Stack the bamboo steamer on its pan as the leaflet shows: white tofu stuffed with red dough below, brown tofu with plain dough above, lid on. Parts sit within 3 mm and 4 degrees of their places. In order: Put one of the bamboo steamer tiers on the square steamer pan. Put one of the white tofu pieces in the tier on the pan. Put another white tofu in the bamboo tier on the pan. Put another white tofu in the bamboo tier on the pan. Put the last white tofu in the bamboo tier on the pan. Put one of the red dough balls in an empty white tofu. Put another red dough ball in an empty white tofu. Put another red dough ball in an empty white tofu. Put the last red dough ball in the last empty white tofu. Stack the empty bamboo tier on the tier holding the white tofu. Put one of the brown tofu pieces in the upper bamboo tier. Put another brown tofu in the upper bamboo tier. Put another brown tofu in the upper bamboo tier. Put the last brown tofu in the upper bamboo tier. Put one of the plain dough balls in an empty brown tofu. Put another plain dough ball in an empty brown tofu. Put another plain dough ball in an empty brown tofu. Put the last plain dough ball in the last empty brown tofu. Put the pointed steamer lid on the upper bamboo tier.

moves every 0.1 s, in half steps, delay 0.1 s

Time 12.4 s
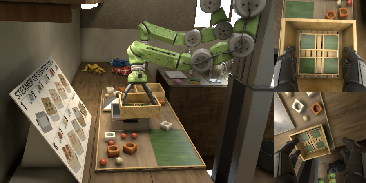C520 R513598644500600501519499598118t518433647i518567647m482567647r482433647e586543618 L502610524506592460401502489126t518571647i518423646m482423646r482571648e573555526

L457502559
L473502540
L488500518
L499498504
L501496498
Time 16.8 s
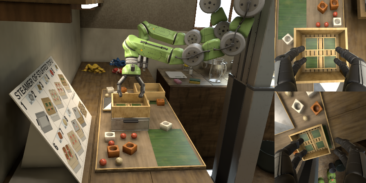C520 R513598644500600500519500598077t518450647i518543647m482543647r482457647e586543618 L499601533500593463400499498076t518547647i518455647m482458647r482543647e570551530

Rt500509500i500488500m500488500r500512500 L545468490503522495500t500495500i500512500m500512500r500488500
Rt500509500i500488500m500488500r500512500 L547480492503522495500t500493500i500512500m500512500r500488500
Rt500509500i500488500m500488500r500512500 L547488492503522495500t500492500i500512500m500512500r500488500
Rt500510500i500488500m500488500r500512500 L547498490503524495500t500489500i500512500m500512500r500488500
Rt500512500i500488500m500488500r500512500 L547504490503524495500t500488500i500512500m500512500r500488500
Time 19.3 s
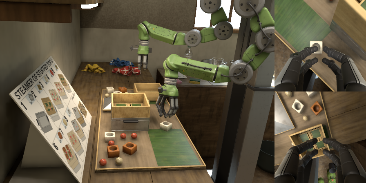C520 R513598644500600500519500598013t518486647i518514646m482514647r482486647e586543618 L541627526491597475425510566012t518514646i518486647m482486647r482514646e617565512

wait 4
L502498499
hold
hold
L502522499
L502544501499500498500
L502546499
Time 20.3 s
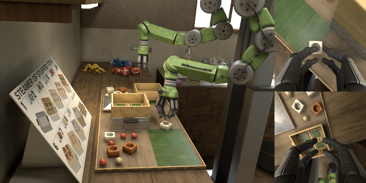C520 R513598644500600500519500598013t518486647i518514646m482514647r482486647e586543618 L541633527492596475426511566012t518514646i518486647m482486647r482514646e617566512

L502538499
L502522499
L502504499501500502500
hold
hold
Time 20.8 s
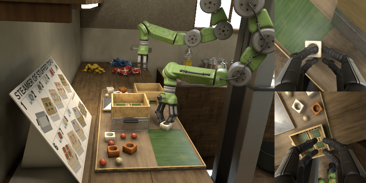C520 R513598644500600500519500598013t518486647i518514646m482514647r482486647e586543618 L541637527491596475425510566012t518514646i518486647m482486647r482514646e617567512

Lt500497500i500503500m500503500r500498500
Lt500495500i500505500m500505500r500495500
Li500506500m500505500
Lt500495500i500506500m500505500r500495500
L502500499t500499500i500501500m500505500r500495500
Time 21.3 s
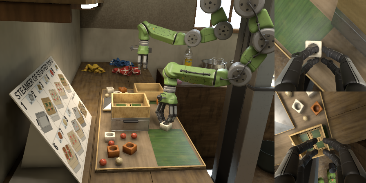C520 R513598644500600500519500598013t518486647i518514646m482514647r482486647e586543618 L541636527491596475425510566004t518510647i518490648m482492647r482509647e617567512

Lt500501500m500505500r500495500
Lt500497498i500506497m500503498r500497498
Lr500498498
L502498499t500496499m500503498
L500486500
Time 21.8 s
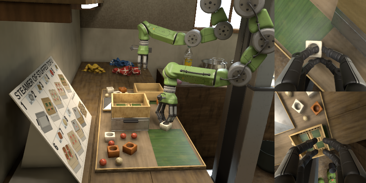C520 R513598644500600500519500598013t518486647i518514646m482514647r482486647e586543618 L541637527491596475425510566003t518510646i518491647m482493646r482507646e617567512

L500472500
L494454500500504500500
L487436499500508500500
L479418499500508500500
L475406500498510501500
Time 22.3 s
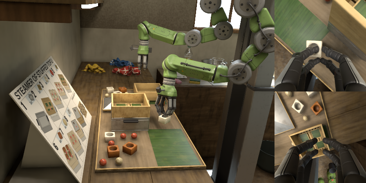C520 R513598644500600500519500598013t518486647i518514646m482514647r482486647e586543618 L537620527489596476429510570003t518509647i518490647m482494646r482507646e615564513

L469402500498514499500
L461406500499518498500
L444422500500524500500
L430442500500530500500
L421462500500534500500
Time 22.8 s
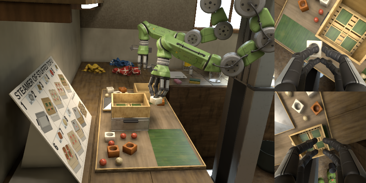C520 R513598644500600500519500598013t518486647i518514646m482514647r482486647e586543618 L521599527485597479447510584003t518509647i518491647m482494646r482507646e604557517

L419478500498536501500
L418486501499536502500
L419490500501536502500
L421508500501536502500
L423530499501534502500
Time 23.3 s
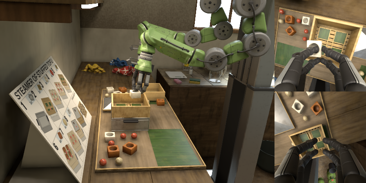C520 R513598644500600500519500598013t518486647i518514646m482514647r482486647e586543618 L500597527480597484475511596003t518509647i518491647m482494646r482507646e587553520

L440558501501528502500
L459574500501520504500
L482568501
L498552501
L504528501
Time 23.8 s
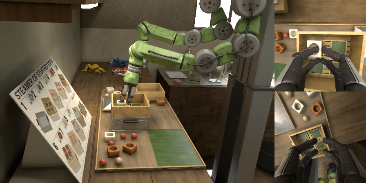C520 R513598644500600500519500598013t518486647i518514646m482514647r482486647e586543618 L490614527477597487489511599003t518509647i518491647m482494646r482507646e580557520

hold
L504502499
hold
hold
L503500497502498499500
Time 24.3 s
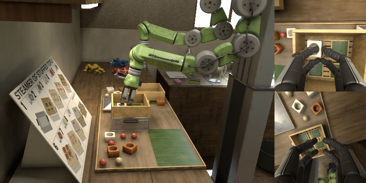C520 R513598644500600500519500598013t518486647i518514646m482514647r482486647e586543618 L490615528477596487489510599003t518509647i518491647m482494646r482507646e581558520

L503504497501496498500
L503508497
L502510499
L502508501
L502506501
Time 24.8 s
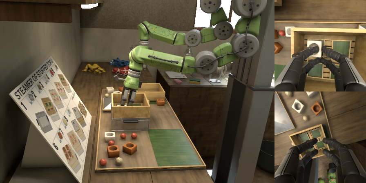C520 R513598644500600500519500598013t518486647i518514646m482514647r482486647e586543618 L491618528478597487488510599003t518509647i518491647m482494646r482507646e580558520

L502504501
hold
hold
hold
Lt500498500i500503500m500501500r500499500
Lt500501500i500501500m500501500r500499500
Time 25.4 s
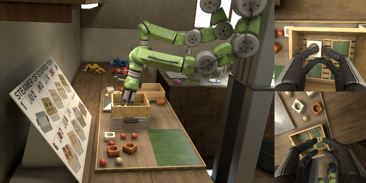C520 R513598644500600500519500598013t518486647i518514646m482514647r482486647e586543618 L491618528478597487488510599002t518509647i518491647m482494646r482507646e580558520

Li500499500m500499500r500501500
Lt500502500i500498500m500498500r500502500
Lt500503500m500497500r500503500
Lt500503500i500497500m500497500r500503500
Lt500504500i500497499m500495500r500504500
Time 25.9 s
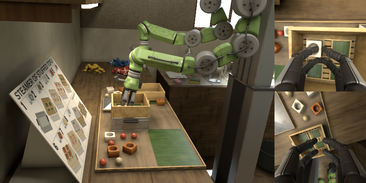C520 R513598644500600500519500598013t518486647i518514646m482514647r482486647e586543618 L491618528478597487488510599008t518512647i518488647m482491646r482510646e580558520

Lt500502500m500495500
Lr500503500
hold
hold
hold
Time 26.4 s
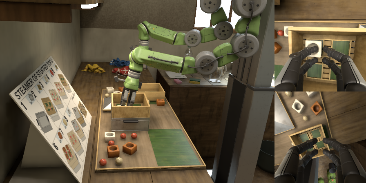C520 R513598644500600500519500598013t518486647i518514646m482514647r482486647e586543618 L491618528478597487488510599013t518514647i518486646m482486646r482514646e580558520

L501482498
L501460498
L498434492
L491418482
L479422458
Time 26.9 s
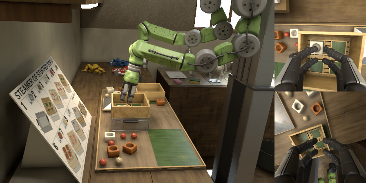C520 R513598644500600500519500598013t518486647i518514646m482514647r482486647e586543618 L489603525477597488488510599013t518514647i518486646m482486646r482514646e579554520

L464438435
L456460418
L452480411
L452502411
L455522415499502502500
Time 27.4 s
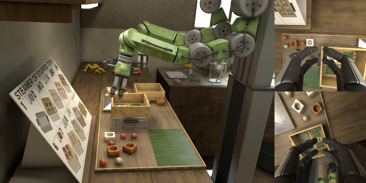C520 R513598644500600500519500598013t518486647i518514646m482514647r482486647e586543618 L476598502478597488488510599013t518514647i518486646m482486646r482514646e567548513

L463550431
L475574451
L487592472
L497594488
L501578496
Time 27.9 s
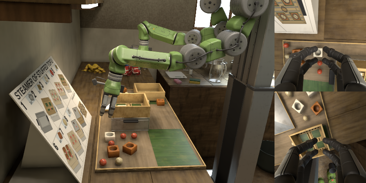C520 R513598644500600500519500598013t518486647i518514646m482514647r482486647e586543618 L471617493478597488489510599013t518514647i518485646m482486646r482514646e561550508

L502554499
L505528503
hold
L502500501
hold
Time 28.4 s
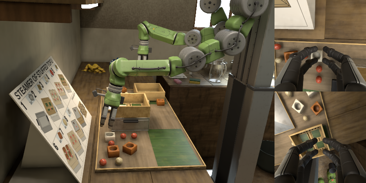C520 R513598644500600500519500598013t518486647i518514646m482514647r482486647e586543618 L471625493477597487489510599013t518514647i518485646m482486646r482514646e561552508

L502502499
L502522501
L503542503501502502500
L502544501
L502536501
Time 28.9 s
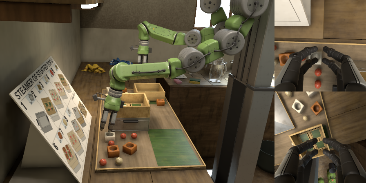C520 R513598644500600500519500598013t518486647i518514646m482514647r482486647e586543618 L471632493477596488489510599013t518514647i518485646m482486646r482514646e560553508

L502518499
L504506501
hold
hold
Lt500496499i500502500m500503500r500498500
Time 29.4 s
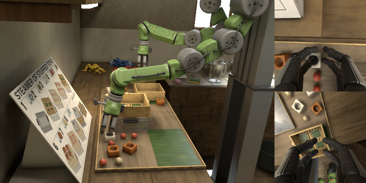C520 R513598644500600500519500598013t518486647i518514646m482514647r482486647e586543618 L471635493476596488489510599013t518514647i518485646m482486646r482514646e560554508

Lt500494499i500505500m500505500r500496500
Lt500494500
Lt500496500i500505500m500505500r500496500
L502498499t500496500i500505500m500505500r500496500
Lt500496500i500505500m500500499r500501500
L502496499t500500499i500501500m500502499r500499500
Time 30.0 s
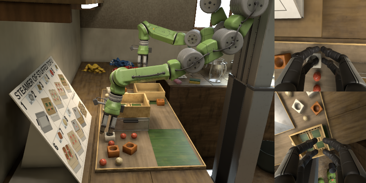C520 R513598644500600500519500598013t518486647i518514646m482514647r482486647e586543618 L471634493476596488489510599000t518506647i518492647m482490647r482511647e560554508

L502488499t500499499i500503498m500505498r500496498
L502472499
L502450499t500498499m500506498r500495498
L504432501
L510414508
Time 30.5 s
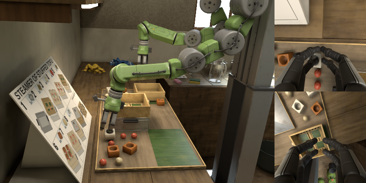C520 R513598644500600500519500598013t518486647i518514646m482514647r482486647e586543618 L471625493476596488489510599000t518506646i518493646m482491647r482510646e562553509

L517404516t500498500i500503499
L531410533
L544422549
L555436562
L561450569
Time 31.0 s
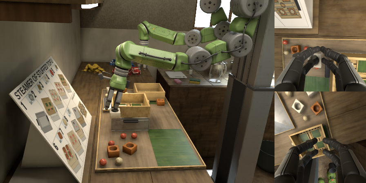C520 R513598644500600500519500598013t518486647i518514646m482514647r482486647e586543618 L480602504475596488489510599000t518506646i518493646m482491647r482510646e572552513

L565472574
L568490577
L567502576
L564512570501500498500
L549536553
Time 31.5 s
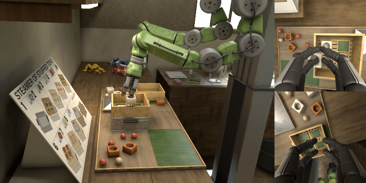C520 R513598644500600500519500598013t518486647i518514646m482514647r482486647e586543618 L496599522476596488489510599000t518506646i518493646m482491647r482510646e587556518

L534558537
L517558518
L507548504
L502526499
hold
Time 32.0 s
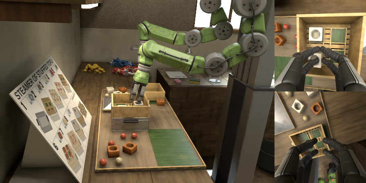C520 R513598644500600500519500598013t518486647i518514646m482514647r482486647e586543618 L501613529477596488489510599000t518506646i518493646m482491647r482510646e591560519

hold
hold
hold
hold
L503504495500502500500
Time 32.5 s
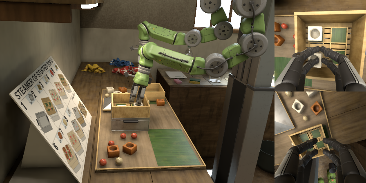C520 R513598644500600500519500598013t518486647i518514646m482514647r482486647e586543618 L502612529476596488489510599000t518506646i518493646m482491647r482510646e591560519

L502506493501504502500
L503508495
L503510497
L502510499
L501508502
